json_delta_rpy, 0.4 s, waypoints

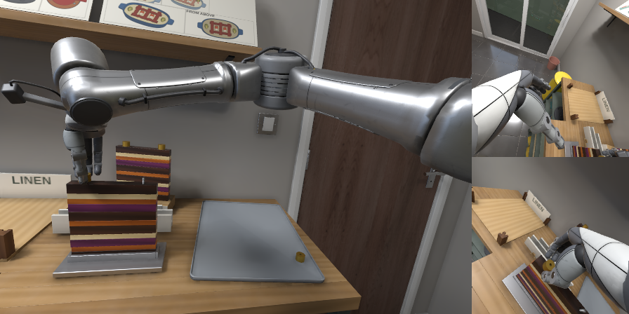R 742 -25 217, -1 -1 -100, 97 -26 -1, 30, tips 15 28 134, 25 74 135, 6 75 135, -11 74 131. L 574 229 371, 64 -49 -59, -36 -87 33, 104, tips 9 10 133, 25 -112 135, 7 -113 135, -11 -113 131. Base. Camera 195 89 386, 66 -72 -21, -72 -69 9

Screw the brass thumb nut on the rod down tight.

{"right": {"position": {"x": -0.1, "y": -1.9, "z": 0.0}, "rotation": {"roll": 1.0, "pitch": -0.3, "yaw": 50.8}, "grip": 0.30, "thumb": {"thumb_x": 0.3, "thumb_y": -1.1, "thumb_z": 0.0}, "index": {"index_x": 0.0, "index_y": 0.6, "index_z": 0.0}, "middle": {"middle_x": 0.0, "middle_y": -1.3, "middle_z": -0.1}, "ring": {"ring_x": 0.0, "ring_y": 0.9, "ring_z": 0.0}}, "left": {"position": {"x": 0.4, "y": 0.0, "z": -0.3}, "rotation": {"roll": 0.1, "pitch": 0.0, "yaw": 0.0}}}
